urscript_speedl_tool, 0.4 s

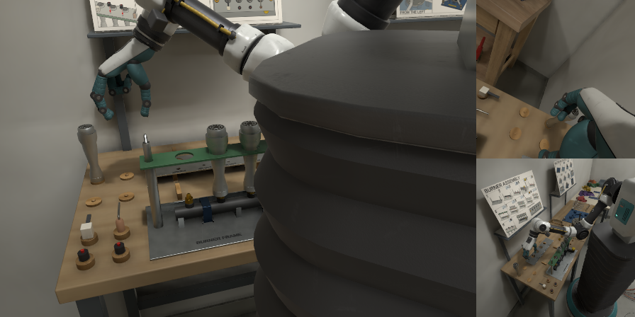R -224 207 647, -1 100 -1, -99 -1 -13, 53, tips 15 13 125, 23 81 125, 6 81 125, -10 41 65, -22 38 59. Base. Camera 393, -1 44 90, 100 2 0

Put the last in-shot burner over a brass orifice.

speedl(in_tool([-0.096, 0.173, 0.034, 0.02, 0.00, 0.68]), a=5)
rq_move(113)
set_thumb([0.000, 0.000, 0.000])
set_index([0.000, 0.000, 0.000])
set_middle([0.000, 0.000, 0.000])
set_ring([0.000, 0.000, 0.000])
set_little([0.000, 0.000, 0.000])
set_base([0.000, 0.000, 0.000])
